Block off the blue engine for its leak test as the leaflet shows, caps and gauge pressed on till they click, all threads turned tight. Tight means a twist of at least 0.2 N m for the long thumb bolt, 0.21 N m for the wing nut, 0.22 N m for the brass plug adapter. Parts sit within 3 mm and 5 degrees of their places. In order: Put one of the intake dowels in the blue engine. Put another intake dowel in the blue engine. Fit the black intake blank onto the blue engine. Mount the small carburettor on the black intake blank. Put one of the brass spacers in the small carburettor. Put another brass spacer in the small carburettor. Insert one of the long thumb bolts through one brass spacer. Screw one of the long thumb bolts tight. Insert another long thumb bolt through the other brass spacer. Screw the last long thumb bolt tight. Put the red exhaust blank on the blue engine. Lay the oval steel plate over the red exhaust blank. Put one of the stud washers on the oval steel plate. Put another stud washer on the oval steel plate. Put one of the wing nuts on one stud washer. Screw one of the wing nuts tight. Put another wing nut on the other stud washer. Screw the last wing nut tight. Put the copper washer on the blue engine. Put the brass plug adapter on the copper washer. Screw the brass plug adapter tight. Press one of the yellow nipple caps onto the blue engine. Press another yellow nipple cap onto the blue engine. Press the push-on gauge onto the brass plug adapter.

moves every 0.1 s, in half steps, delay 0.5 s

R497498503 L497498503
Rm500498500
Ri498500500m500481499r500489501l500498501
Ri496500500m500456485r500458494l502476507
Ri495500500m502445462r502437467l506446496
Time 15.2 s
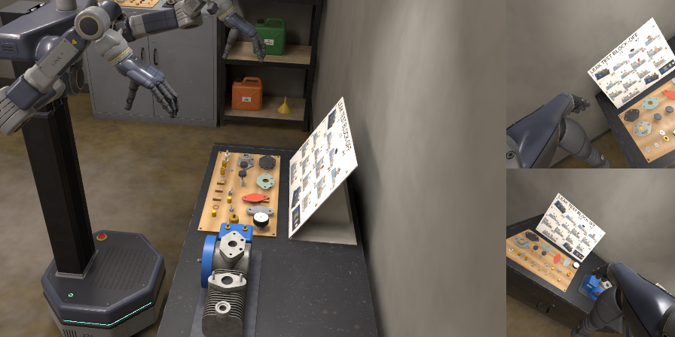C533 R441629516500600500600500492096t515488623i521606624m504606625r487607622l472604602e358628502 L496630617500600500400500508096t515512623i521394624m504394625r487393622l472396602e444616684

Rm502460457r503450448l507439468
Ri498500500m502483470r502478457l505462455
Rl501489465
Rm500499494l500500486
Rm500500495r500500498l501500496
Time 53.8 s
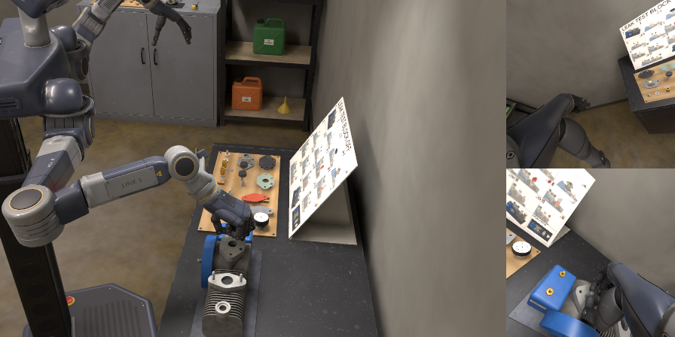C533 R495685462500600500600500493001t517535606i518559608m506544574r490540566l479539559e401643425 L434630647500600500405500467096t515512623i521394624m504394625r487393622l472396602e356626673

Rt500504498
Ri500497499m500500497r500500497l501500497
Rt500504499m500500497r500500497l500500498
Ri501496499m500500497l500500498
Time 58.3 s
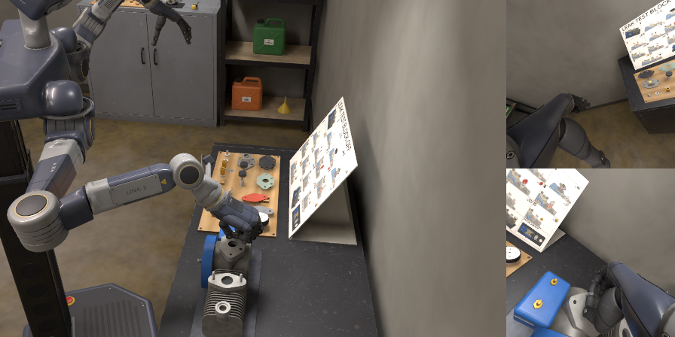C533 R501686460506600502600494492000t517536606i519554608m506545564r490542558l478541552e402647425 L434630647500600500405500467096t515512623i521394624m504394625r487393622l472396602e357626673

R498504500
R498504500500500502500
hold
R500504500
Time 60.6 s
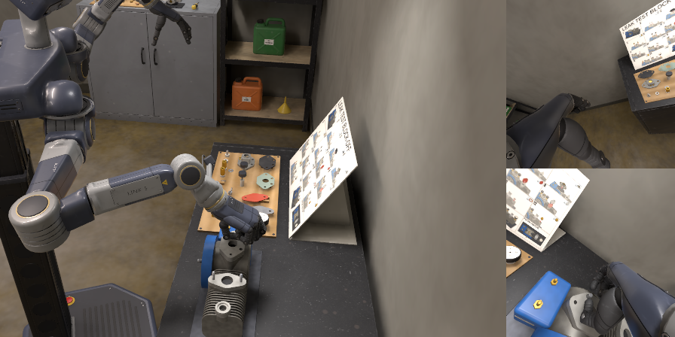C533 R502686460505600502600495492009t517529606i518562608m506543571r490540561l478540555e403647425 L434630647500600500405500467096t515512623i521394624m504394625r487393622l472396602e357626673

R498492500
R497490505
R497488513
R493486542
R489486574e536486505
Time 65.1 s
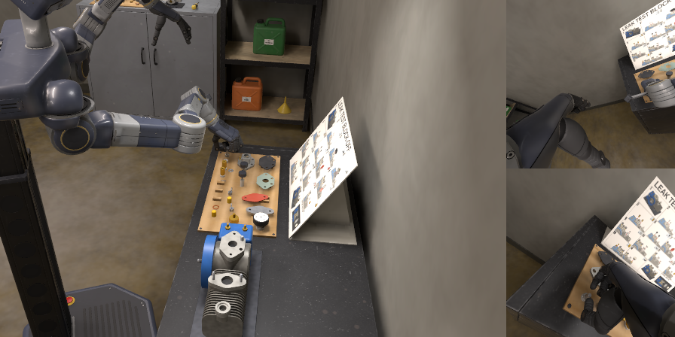C533 R485716608500600500600500492008t517530606i518564608m506543574r490541566l479539559e460655531 L434630647500600500405500467096t515512623i521394624m504394625r487393622l472396602e357626673

hold
R501498496
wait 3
Rt500505500i500495500
hold
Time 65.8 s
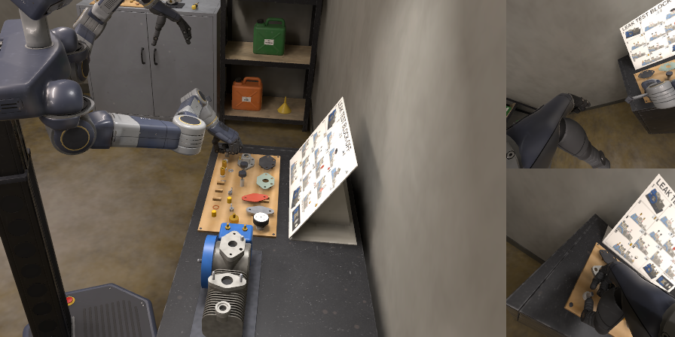C533 R485717608500600500600500492008t517530606i518564608m506543574r490541566l479539559e460656531 L434630647500600500405500467096t515512623i521394624m504394625r487393622l472396602e357626673

Ri500495500
Ri501495500
Rt500501500i501495500
Rt500502500i501495500
Rt500499500i500499499
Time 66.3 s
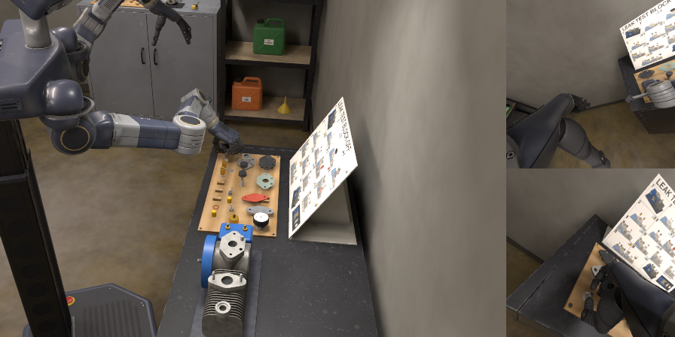C533 R485717607500600500600500492005t517532606i518561608m506543574r490541566l479539559e460656531 L434630647500600500405500467096t515512623i521394624m504394625r487393622l472396602e357626673

Rt500501499i500498498m500500498r500500499l500501499
Rt500502498m500500497r500500497l501500497
Rt501504498i501496498m500500497l501500497
Rm500500497r500500497l501500497
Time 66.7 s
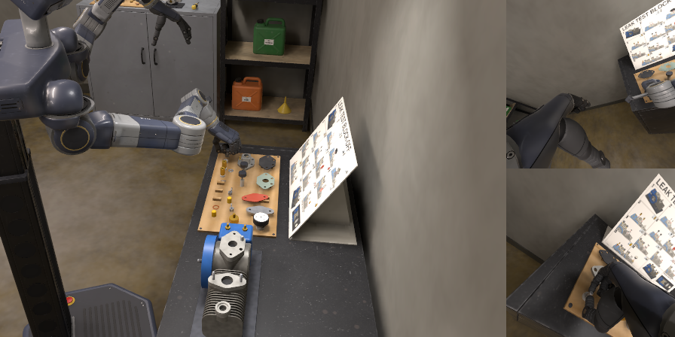C533 R485717607500600500600500492000t517535606i519556609m506543574r490541566l479539559e460656531 L434630647500600500405500467096t515512623i521394624m504394625r487393622l472396602e357626673

Rm500500497r499500497l500500498
Ri500497499m500500497l500501498
R498494498m500500497r500500497l500501498
R498486498m500500497r500501498
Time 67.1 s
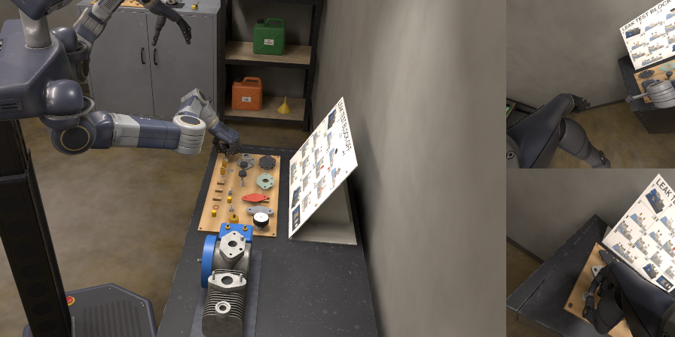C533 R485717607500600500600500492000t517535606i519555608m506543572r491541564l479539557e460656531 L434630647500600500405500467096t515512623i521394624m504394625r487393622l472396602e357626673

R499476496
R499468496m500501498r500501499l500501499e505480497
R500466490e509478492
R502466479
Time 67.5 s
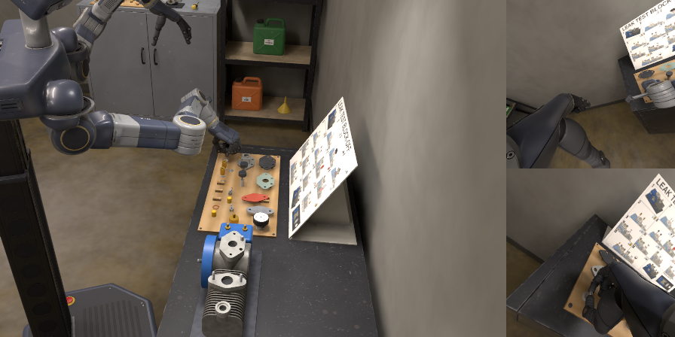C533 R485717607500600500600500492000t518535606i519554608m506543568r490540561l479540555e460656531 L434630647500600500405500467096t515512623i521394624m504394625r487393622l472396602e357626673

R504466454t500502499i500498499m500500501l500500501
R506462425m500500502r500500501
R508460402e530486410
R508462394m500500502l501499501e524482405
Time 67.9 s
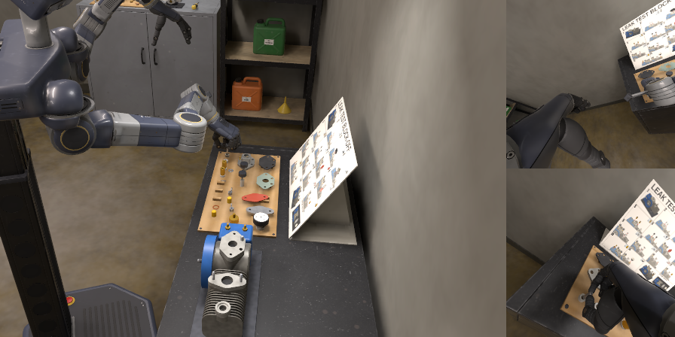C533 R485712607500600500600500492000t518535606i519554608m506544565r490541559l479541553e461653530 L434630647500600500405500467096t515512623i521394624m504394625r487393622l472396602e357626673

R510468394e517484398
R510470396t500503499i500497499m500499500e508490396
R510472396t500504499m500500499l500501499e500488398
R510472394i501496498m500500498r500501499
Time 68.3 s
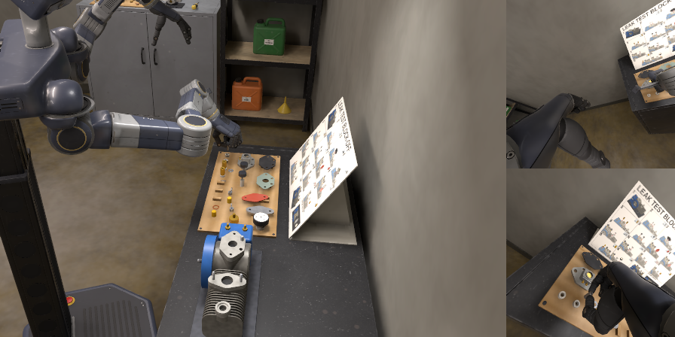C533 R487704595500600500600500492000t518535606i519554608m507544566r490541559l478541554e465651521 L434630648500600500405500467096t515512623i521394624m504394625r487393622l472396602e357626673

R509474392m500501498r499501498
R509476392t501504498l500500499e475488393
R510476394e466488399
R510476394t500502499i500497499m500500501e456492401
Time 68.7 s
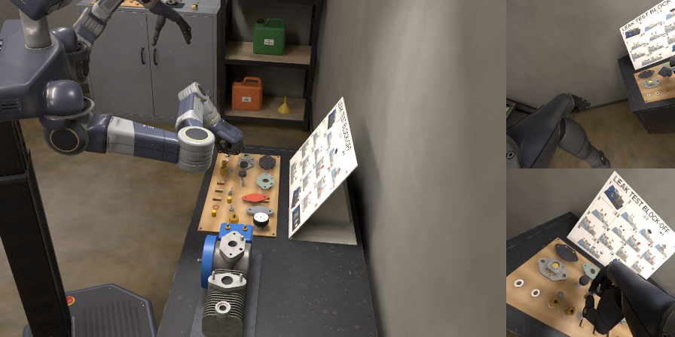C533 R489697573500600501600500492000t517535606i519554608m507544567r490541560l479540554e469647499 L434630647500600500405500467096t515512623i521394624m504394625r487393622l472396602e357626673

R510478394t500502499r500499501l501500501e448488401
R508480394m500499502r500499502e438492403
R508478394l501499502e432492412
R510480394e425494418
